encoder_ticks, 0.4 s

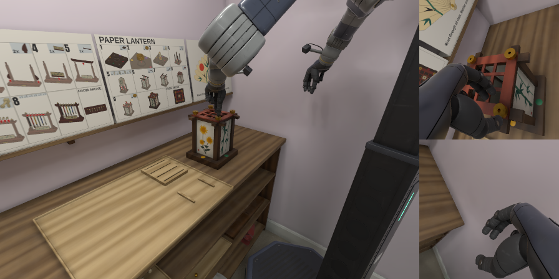R joints -97 76 139 132 -24 -33 -30, 302 -198 328, 0 0 -100, 83 -56 0, 34, tips 15 23 125, 24 71 126, 6 71 125, -10 40 67, -21 39 60. L joints 88 48 -116 102 45 -42 -4, 415 221 254, 0 0 -100, -86 51 0, 34, tips 15 -22 125, 24 -71 125, 7 -71 126, -10 -41 66, -22 -40 59. Torso joints 836. Base. Camera -256 693 498, 76 -49 -41, -53 -85 3
947,2909,3632,3545,1775,1672,1704,34,15,23,125,24,71,126,6,71,125,-10,40,67,-21,39,60,3052,2600,728,3204,2565,1567,2003,34,15,-22,125,24,-71,125,7,-71,126,-10,-41,66,-22,-40,59,836,0,0,2048

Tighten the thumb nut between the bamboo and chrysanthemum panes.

947,2908,3632,3545,1775,1673,1704,34,15,23,125,24,71,126,6,71,125,-10,41,66,-21,39,60,3067,2606,714,3209,2572,1573,1995,34,15,-22,125,24,-71,125,7,-71,126,-10,-40,65,-22,-40,59,836,0,0,2048
